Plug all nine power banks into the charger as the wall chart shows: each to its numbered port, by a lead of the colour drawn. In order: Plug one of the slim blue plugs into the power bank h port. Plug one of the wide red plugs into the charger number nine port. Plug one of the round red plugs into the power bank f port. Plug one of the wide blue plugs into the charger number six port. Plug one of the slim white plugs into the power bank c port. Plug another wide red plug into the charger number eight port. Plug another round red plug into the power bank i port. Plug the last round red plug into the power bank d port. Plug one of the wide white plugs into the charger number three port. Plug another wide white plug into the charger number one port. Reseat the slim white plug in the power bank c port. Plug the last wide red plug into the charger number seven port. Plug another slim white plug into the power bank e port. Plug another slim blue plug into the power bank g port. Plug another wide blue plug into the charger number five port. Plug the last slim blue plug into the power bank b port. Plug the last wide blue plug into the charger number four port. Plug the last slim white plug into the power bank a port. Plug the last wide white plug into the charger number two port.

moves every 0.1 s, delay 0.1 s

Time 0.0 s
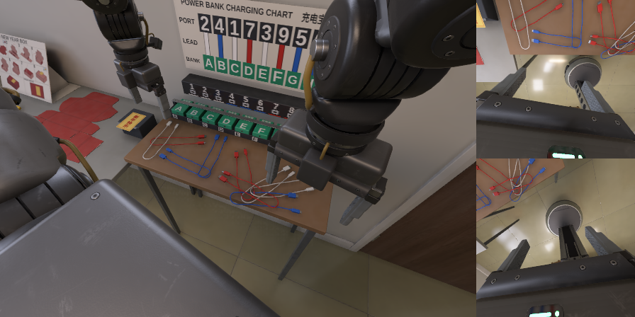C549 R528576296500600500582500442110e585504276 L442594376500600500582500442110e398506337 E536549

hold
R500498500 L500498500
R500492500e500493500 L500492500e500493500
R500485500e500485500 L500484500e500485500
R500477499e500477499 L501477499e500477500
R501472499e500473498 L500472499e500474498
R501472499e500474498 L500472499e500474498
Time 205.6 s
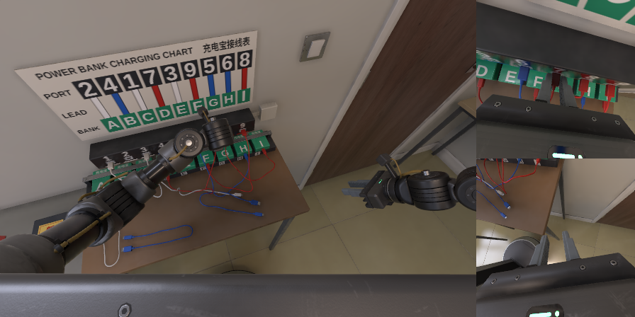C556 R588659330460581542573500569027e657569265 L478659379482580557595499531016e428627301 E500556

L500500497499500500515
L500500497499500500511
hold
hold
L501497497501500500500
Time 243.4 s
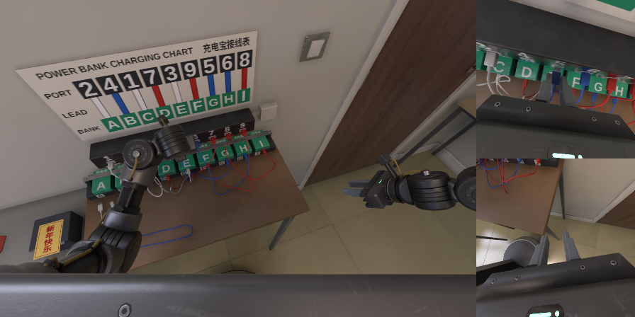C556 R588659330460581543573500569027e657569265 L450659367483585550595500531016e428640280 E500556

L498500506
L497500508
L497500509
L496500510
hold
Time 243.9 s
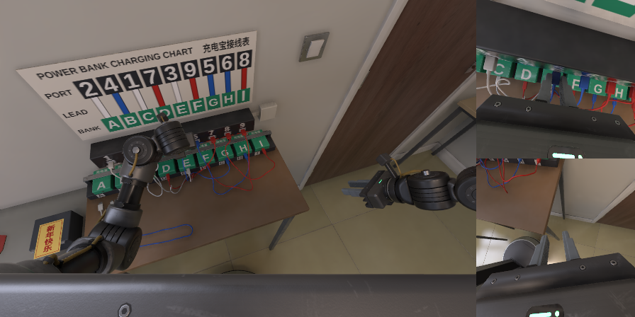C556 R588658330460581543573500569027e657569266 L449659370483585550595500531016e427639283 E500556

hold
L499500502
L500500498
L501500496
hold
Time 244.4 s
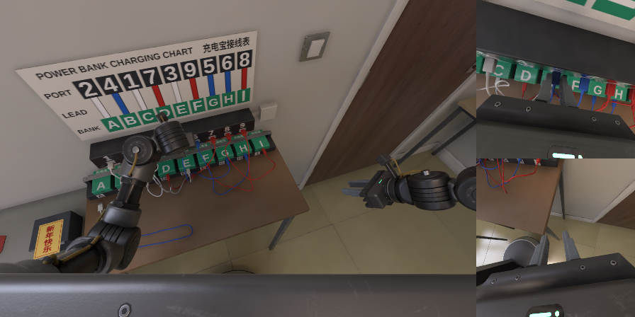C556 R588659330460581543573500569027e657569265 L450659369483585550595500531016e427639282 E500556

hold
hold
hold
L501500497499500500514
L501500497499500500511
hold
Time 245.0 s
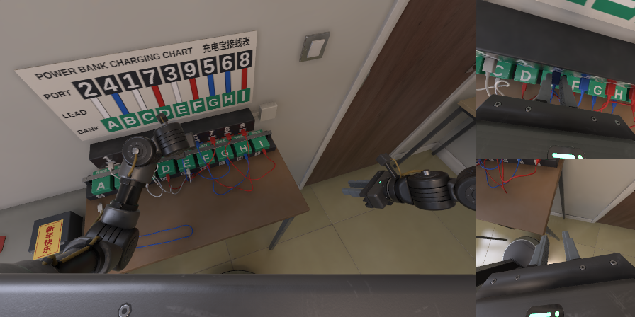C556 R588659330460581542573500569027e657569265 L450659369483584551595500531016e426639281 E500556

hold
L501497497501499499500
L503493493503497499500
L503489486506494499500
L502487476508491498500
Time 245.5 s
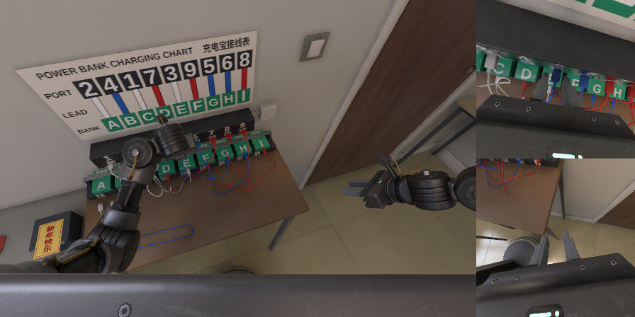C556 R588659330460581543573500569027e657569265 L450657367483584552595499533027e427639280 E500556

L497489467508488496500
L489495458505486494500e493512465
L480502453502485493500e497515455
L475507449500485491500
L472509447500485491500
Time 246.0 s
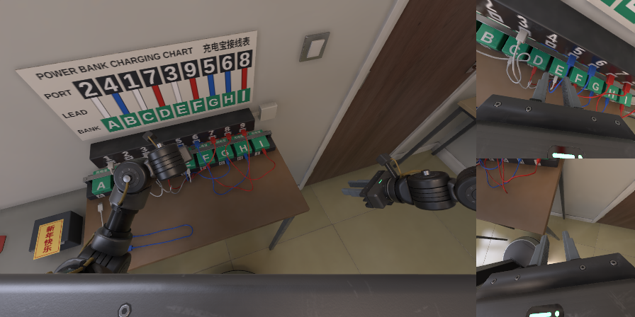C556 R588659330460581543573500569027e657569266 L447654351478580556586488550027e422644267 E500556

L471510446500484490500
L470512448500484492500
L471515453499483494500
L472519460498483497500
L474523469496482500500
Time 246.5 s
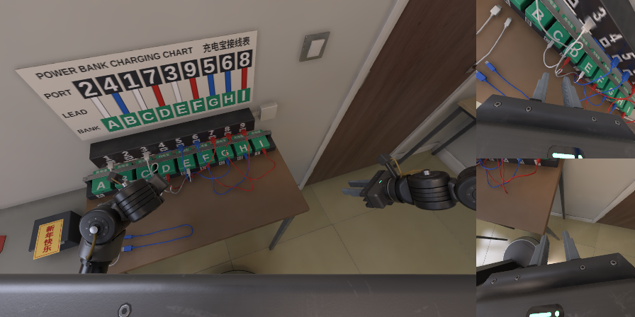C556 R588658330460581543573500569027e657569266 L432660323475584549565476573027e414646236 E500556

L473527475494481502500
L473529478492480503500
L474529478492480503500
L474529478492480502500
L474529478492481502500e500499492
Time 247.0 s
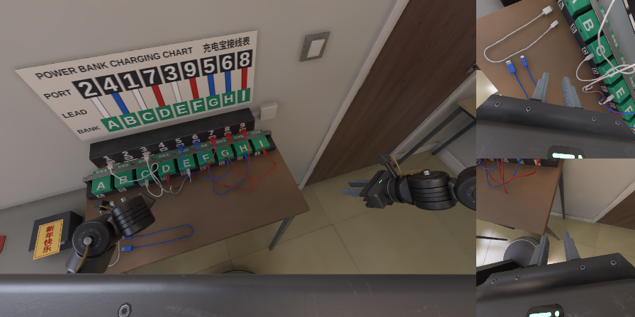C556 R588658330460581543573500569027e657569265 L421672312461586532541485590027e409644232 E500556

L474529478492481501500
L476527480492482501500
L479522483494485500500
L485516488496489500500
L492508493498494500500
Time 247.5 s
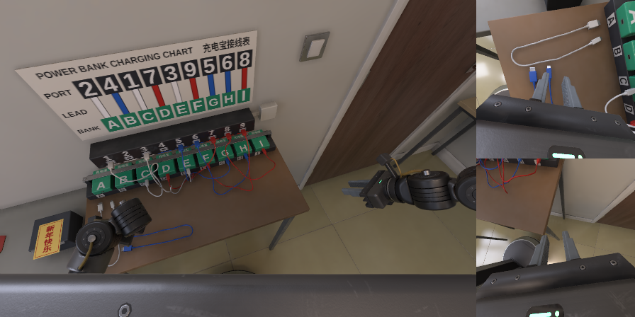C556 R588658330460581543573500569027e657569265 L409685302453588507512498599027e409644229 E500556

hold
hold
hold
hold
L499505500500499500500
L499510500500497500500
